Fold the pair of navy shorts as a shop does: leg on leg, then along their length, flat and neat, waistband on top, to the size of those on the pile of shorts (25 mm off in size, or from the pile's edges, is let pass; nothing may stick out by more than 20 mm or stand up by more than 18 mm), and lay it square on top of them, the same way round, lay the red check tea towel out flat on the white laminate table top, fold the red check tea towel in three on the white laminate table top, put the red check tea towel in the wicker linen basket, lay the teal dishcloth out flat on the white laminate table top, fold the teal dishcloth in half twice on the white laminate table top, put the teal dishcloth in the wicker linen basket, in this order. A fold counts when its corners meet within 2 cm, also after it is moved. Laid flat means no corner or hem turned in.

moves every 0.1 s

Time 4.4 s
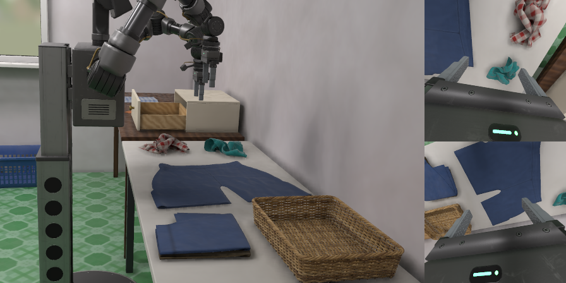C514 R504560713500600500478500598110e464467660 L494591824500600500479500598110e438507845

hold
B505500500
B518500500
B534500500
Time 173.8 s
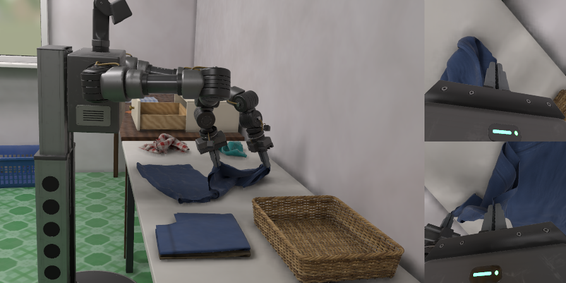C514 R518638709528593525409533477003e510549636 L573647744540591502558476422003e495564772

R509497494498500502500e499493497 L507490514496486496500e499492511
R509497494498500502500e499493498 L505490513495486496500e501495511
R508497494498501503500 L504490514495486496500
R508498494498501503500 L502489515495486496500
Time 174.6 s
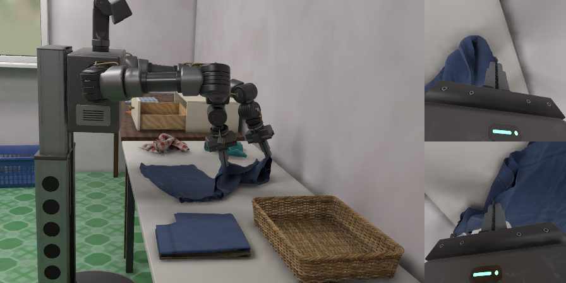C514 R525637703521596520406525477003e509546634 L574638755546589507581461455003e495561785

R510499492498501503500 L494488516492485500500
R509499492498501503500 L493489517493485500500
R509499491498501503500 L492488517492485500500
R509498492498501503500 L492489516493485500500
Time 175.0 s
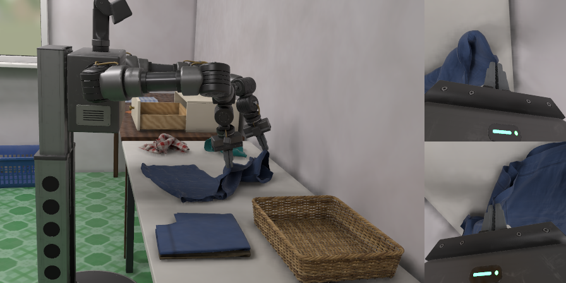C514 R530636699516597516405519477003e509545633 L571633763544589506589457482003e493559794

R505499495 L495493510496491500500
hold
R500500499
hold
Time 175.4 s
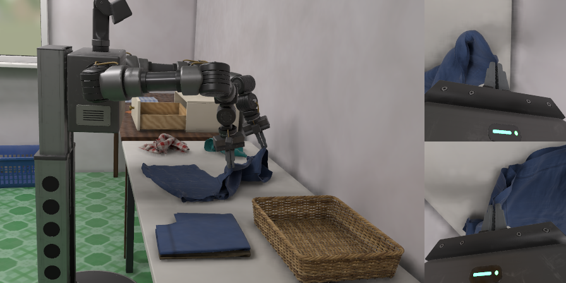C514 R531636699515598515404518478003e509545633 L570632764544590507589457488003e493559796

hold
R502499498499500501500 L497496505497495500500
R505499495498501503500 L493492512494489500500
R506499493498501504500 L491489517493485500500
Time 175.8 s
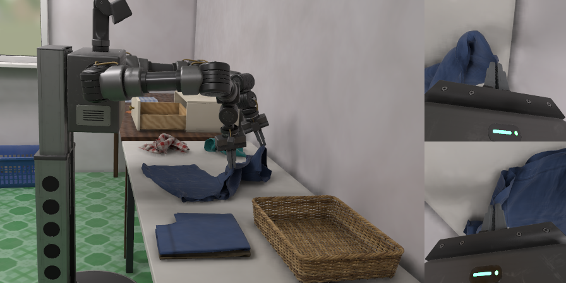C514 R532636697513598514404516478003e509545633 L569630766543590506590457496003e492558799

R505499492498501503500 L491488517493485500500
R505499492498501503500 L491488515492485500500
R503499493498501503500 L490489513492485501500e495492515
R502499494499501502500e500500501 L489489513493484502500e495487512
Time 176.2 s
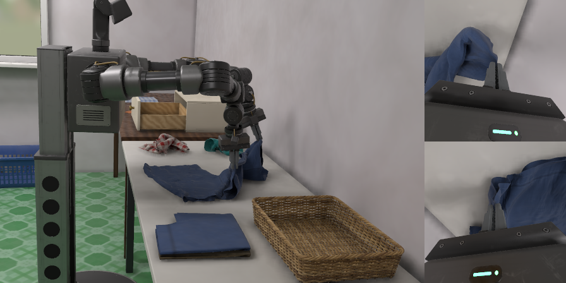C514 R534635694508599511403510479003e509544633 L565625774541591505588459524003e489557807

R501499494500500502500e499497496 L487488513493484503500e496485511
R501499494501500502500 L485488512492484503500e494485513
R501498494501500502500 L484488511492485504500e494485512
R501498495501500502500 L483489511493485504500e493484512
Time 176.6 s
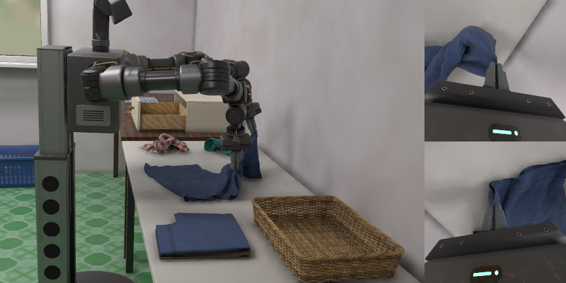C514 R534635692506599512403508479003e508544631 L559621778536593504582466545003e487550812

R501499495500500502500 L482489511493485503500e492485514
R501499495500500502500 L481489509493485503500e490487516
R501499496501500502500 L480490509492485503500e490485515
R501499496501500502500 L481490508492485503500e490485514
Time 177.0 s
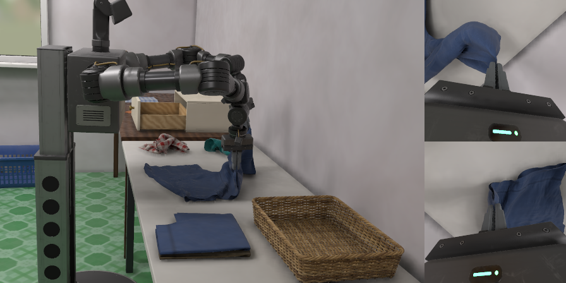C514 R535635690503599513402506479003e508544629 L551616782531595502571475566003e483544818

R500499496 L482490507493486504500e490487513
R500499496500500502500 L482491506493486504500e490486512
R500499497 L482492505493486503500e489486512
R500499498501499502500 L483492504494487503500e489486511
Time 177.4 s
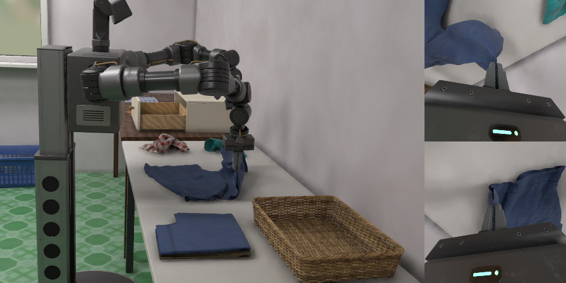C514 R535634688500599513402503479003e508544628 L543612785526597497555488583003e479538824

R499499498 L484493504494488504500e491487508
R500499497501500501500 L484493503494488504500e492488507
R500499497 L484494502495489504500e491487507
R499498498 L485494502495489504500e491487506
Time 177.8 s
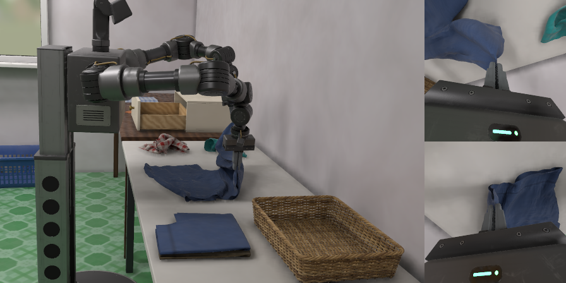C514 R535634687499599515402502479003e508544627 L536610787521598494540497592003e475533828

R498498498500500501500 L485494503495490505500e491491507
R498499498501500501500 L484495502495490504500e492496508
R499499498 L485495501495490504500e491495509
R498499498 L485496501495490504500e491492507
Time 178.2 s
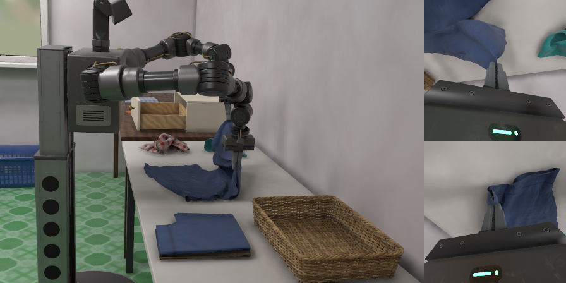C514 R535634687498599516402501479003e508544625 L531608787517598490528505596003e471530831

R498499498500500501500 L486495501495491504500e492493506
R498499498 L486496500496491504500
R498499498501500501500 L487496500496491503500
R498499499 L487497499496491503500
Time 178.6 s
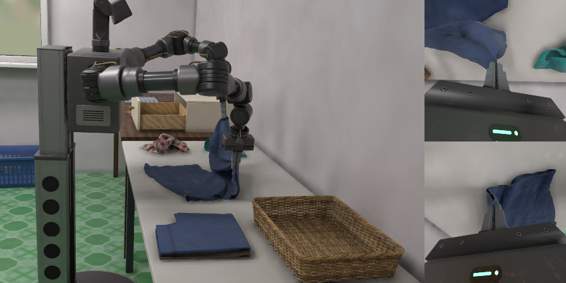C514 R534633686497599516402501479003e507544624 L525606788513598486514512598003e468528834

R498499499 L488497499496492503500
R498499499 L491498499497495503500
hold
hold
